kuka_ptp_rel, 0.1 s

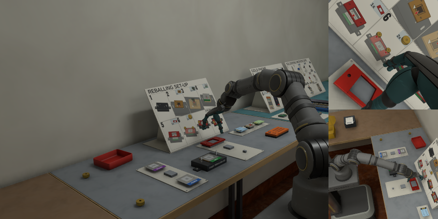R joints 41 43 18 66 8 40 -35, 605 -238 73, 0 0 -100, 100 0 0, 81, tips 13 -11 103, 18 89 104, 3 90 105. Torso joints 391. Base. Camera -229 838 487, 71 -67 -23, -69 -72 -5

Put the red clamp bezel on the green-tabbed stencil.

PTP_REL {A1 0.39, A2 0.67, A3 0.27, A4 1.67, A5 0.22, A6 -2.16, A7 -0.83}
GRIP(79.4)
SET_thumb({thumb_x 0.0, thumb_y 8.4, thumb_z 0.4})
SET_index({index_x 0.0, index_y -6.1, index_z 0.6})
SET_middle({middle_x 0.0, middle_y -3.1, middle_z 0.0})
